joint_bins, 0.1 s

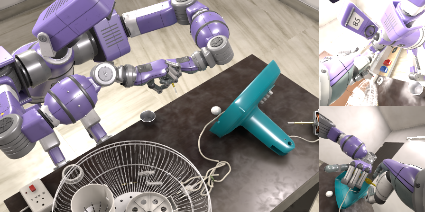R joints 140 19 -77 108 -120 39 -139, 501 198 274, 32 53 -79, 29 74 61, 16, tips 17 25 106, 17 68 107, 6 44 74, -10 40 66. L joints -20 117 67 91 -9 91 77, 445 194 214, -5 -54 -84, 56 68 -47, 0, tips 54 -100 78, 23 -46 56, 5 -44 52, -13 -42 47. Torso joints 213. Camera 1203 -368 1143, -55 40 -73, 61 79 -3

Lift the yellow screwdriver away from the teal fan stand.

127 127 128 128 127 128 128 41 128 128 128 128 128 128 128 128 128 128 128 128 128 128 128 128 128 128 128 0 128 128 128 128 128 128 128 128 128 128 128 128 128
